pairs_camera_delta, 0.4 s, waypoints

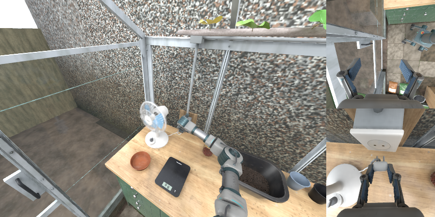R 160 176 985, 12 38 92, 92 31 -25, 35. L -557 182 329, -4 64 77, 81 47 -35, 96. Base. Head -33 33. Camera 821, 0 -83 -55

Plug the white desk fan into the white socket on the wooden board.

R: position x=-24 y=-3 z=-23 rotation rx=-9.6 ry=-2.4 rz=+23.4 grip=-10 | L: position x=+0 y=+0 z=-1 rotation rx=+0.1 ry=+0.0 rz=-0.1 | base forward=+0 left=+0 turn_left=+0.0 | head pan=+0.1 tilt=+0.0
